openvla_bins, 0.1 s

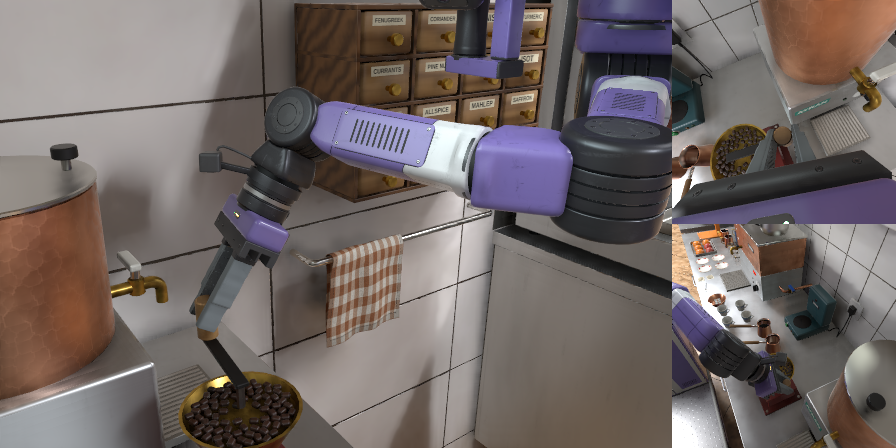R -161 110 742, -48 87 10, -42 -33 85, 26. Camera 630, 1 -93 -36

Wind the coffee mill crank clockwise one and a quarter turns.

144 127 131 128 128 128 53
